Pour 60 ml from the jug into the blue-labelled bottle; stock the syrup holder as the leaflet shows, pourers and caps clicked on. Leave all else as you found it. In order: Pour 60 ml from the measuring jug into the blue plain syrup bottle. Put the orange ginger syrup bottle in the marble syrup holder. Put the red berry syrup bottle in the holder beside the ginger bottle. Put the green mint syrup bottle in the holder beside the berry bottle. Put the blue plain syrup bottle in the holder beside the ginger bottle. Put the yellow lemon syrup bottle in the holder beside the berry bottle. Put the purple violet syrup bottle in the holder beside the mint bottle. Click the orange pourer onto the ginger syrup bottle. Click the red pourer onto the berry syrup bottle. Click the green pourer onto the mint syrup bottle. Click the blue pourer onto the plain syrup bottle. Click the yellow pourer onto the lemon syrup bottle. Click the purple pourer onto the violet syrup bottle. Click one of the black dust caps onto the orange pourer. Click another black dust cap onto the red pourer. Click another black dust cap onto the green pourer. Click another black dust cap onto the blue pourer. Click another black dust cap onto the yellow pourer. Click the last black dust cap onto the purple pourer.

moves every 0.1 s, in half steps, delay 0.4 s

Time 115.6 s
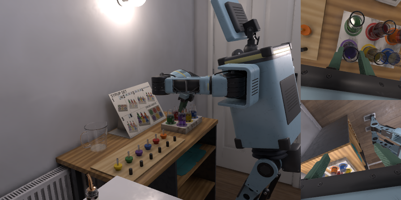C515 R642595686481597482569500427110e726560677 L543618621472594518556501583036e512560550

L498472501501500502500
L499494498
L499502498
hold
L500498500501500502500
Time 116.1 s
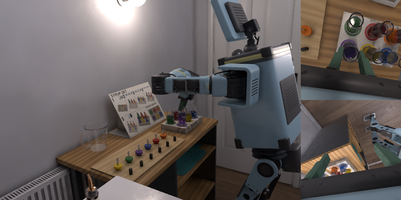C515 R642595686481597482569500427110e726560677 L543615621473595518556501583036e512559550

hold
hold
L500500500
L500504500
L500508500501500502500
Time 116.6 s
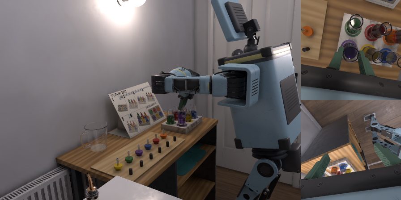C515 R642595686481597482569500427110e726560677 L543615621471594519556501583036e512559550

L500510500
L500510500
L500510500
L500510500
L500510500
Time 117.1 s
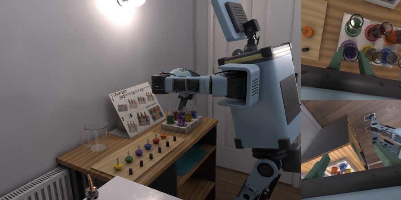C515 R642595686481597482569500427110e726560677 L543615621471594519556501583036e512559549

L500510500
L500514500
L500498500
hold
hold
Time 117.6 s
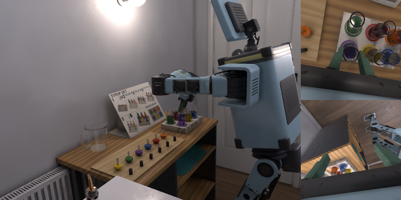C515 R642595686481597482569500427110e726560677 L543619621471594519556501583036e512561550

hold
hold
hold
L500502500
hold
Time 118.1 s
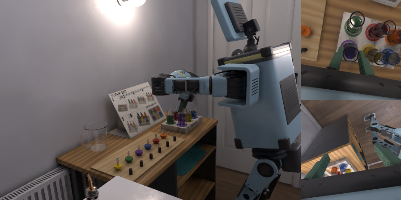C515 R642595686481597482569500427110e726560677 L543619621471594519557501582036e512561550

L500504500
hold
hold
L497494502499500496500
L497486502498500494500
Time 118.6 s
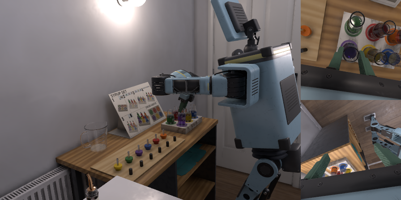C515 R642595686481597482569500427110e726560677 L543619621470594519556501583036e512561550

L497484502499500496500
hold
hold
hold
hold
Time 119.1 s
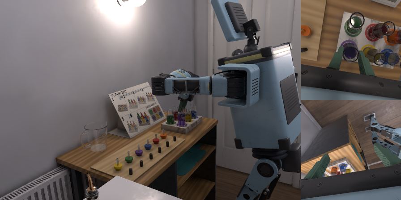C515 R642595686481597482569500427110e726560677 L543617621473594518556500583036e512560549

L502504499
L502508499
L500512500
L500510500
L500510500498498501500
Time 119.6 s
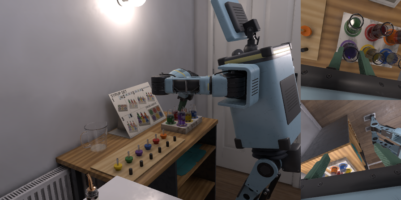C515 R642595686481597482569500427110e726560677 L543617621473595518556500583036e512560549

L500514500
L499498498499500498500
L497498500
hold
hold
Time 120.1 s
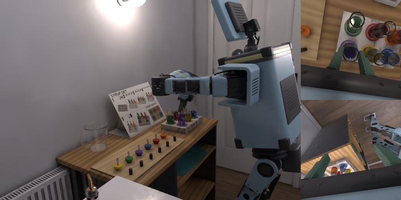C515 R642595686481597482569500427110e726559677 L543619621473594519556500583036e512561550

hold
L500498500501500502500
L500500500
L500502500
L500504500
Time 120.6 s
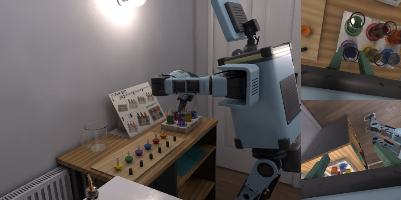C515 R642595686481597482569500427110e726560677 L543619621474595518556500583036e512561549

hold
hold
L504504499501500504500
L508502497503502508500
L508502497502502506500
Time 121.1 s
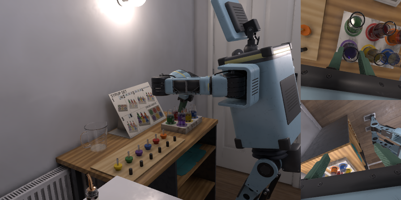C515 R642595686481597482569500427110e726560677 L543619621473595518556500583036e512561549

L506502498
hold
hold
hold
hold
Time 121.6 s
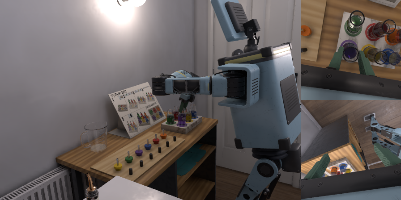C515 R642595686481597482569500427110e726560677 L544619621469593520557501582036e512561550

L498498501499500498500
L497500502498498497500
L497502502499498496500
L495506504499500496500
L494508502499500496500
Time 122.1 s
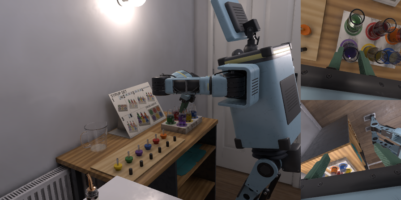C515 R642595686481597482569500427110e726560677 L544619620469593519557502582036e512561551

L497510500
L500510500
L500510500
L500510500
L500510500
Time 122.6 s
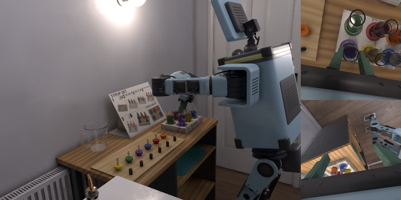C515 R642595686481597482569500427110e726560677 L543621621473595518556501583036e512562550

L500510500
L500510500
L500512500
L500498500
hold
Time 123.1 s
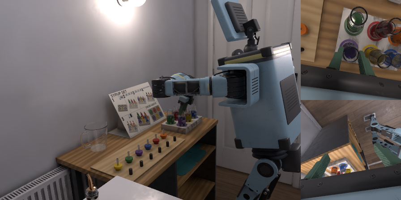C515 R642595686481597482569500427110e726560677 L543624621473595518556500583036e512564550

hold
hold
hold
hold
L500500500500500500518
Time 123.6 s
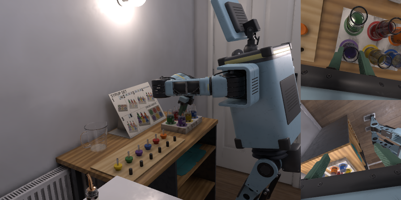C515 R642595686481597482569500427110e726560677 L543624621473595518556500583036e512564550

hold
hold
hold
hold
hold
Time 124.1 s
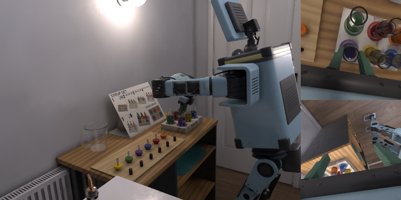C515 R642595686481597482569500427110e726560677 L543624621473595518556500583036e512564550

L499474498
L493452490500500500474
L469456468
L445480441
L429496426
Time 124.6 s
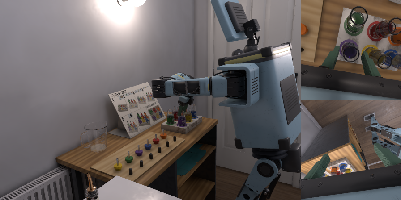C515 R642595686481597482569500427110e726560677 L543624621473595518556500583054e512564550

L428508421
L429520423
L430528427
L436540433e503508409
L446548443
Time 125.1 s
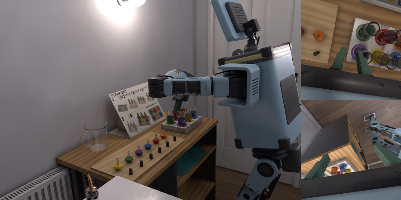C515 R643595686481597482569500427110e726560677 L535616612473595518556500583028e507560534

L467548465
L485542483
L495524496
hold
hold
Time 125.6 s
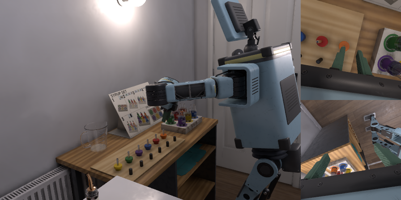C515 R642595686481597482569500427110e726559677 L516623593473595518556500583028e506563509

hold
L500516500500502500500
L500532500
L498542501
L498542501501500502500
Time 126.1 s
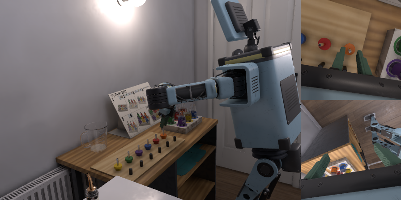C515 R642595686481597482569500427110e726559677 L513631589473595518556500583028e507565506

L498536501
L499528498
L500514500
hold
L500500500
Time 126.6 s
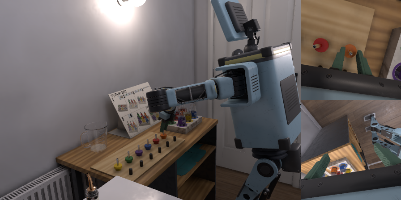C515 R642595686481597482569500427110e726559677 L513639590473595518557500582028e507569507

L499500498500500500472
hold
L500500500
hold
hold
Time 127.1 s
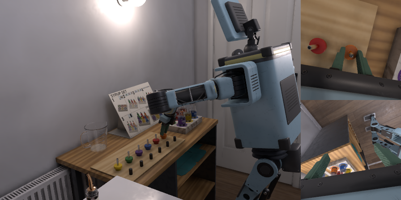C515 R642595686481597482569500427110e726559677 L513642590473594518557500582028e507571507

hold
L501472502
L501440504
L508416514
L516406528e493456527
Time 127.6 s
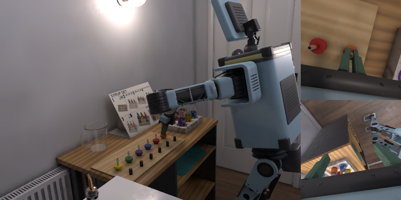C515 R642595686481597482569500427110e726559677 L512642589473594518557500582008e507571507

L526408550e492454553
L534422567
L540438579
L546450587
L549464591
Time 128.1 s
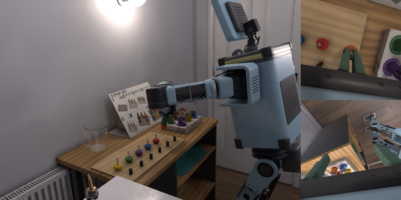C515 R642595685481597483569500427110e726559677 L514629592473594519557500582008e506564509

L549474595
L551482597e529486605
L551484597502500499500e535486603
L551484597e542490598
L551486597e549494595
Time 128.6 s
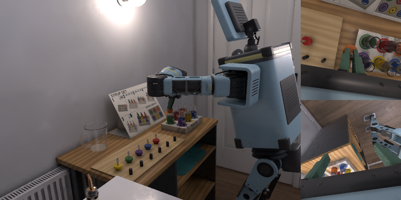C515 R642595686481597482569500427110e726559677 L526610614473595518557501582008e507557534

L551486597e560492592
L552496596
L551508594
L544520584
L528530556
